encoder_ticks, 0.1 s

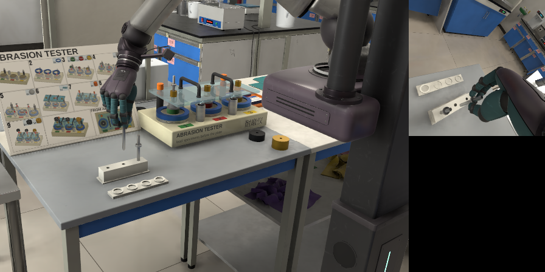R joints -49 60 -24 81 -113 -66 45, 418 375 154, 0 0 -100, -61 79 0, 10, tips 15 32 124, 24 57 126, 6 57 125, -10 41 58, -22 41 52. Torso joints 868. Base. Camera -577 876 584, 73 -56 -39, -59 -81 6
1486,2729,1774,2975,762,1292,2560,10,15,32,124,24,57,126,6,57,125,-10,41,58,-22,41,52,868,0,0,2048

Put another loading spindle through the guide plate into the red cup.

1497,2625,1731,3059,773,1296,2623,0,16,44,120,22,50,124,6,53,123,-11,42,57,-21,41,51,868,0,0,2048
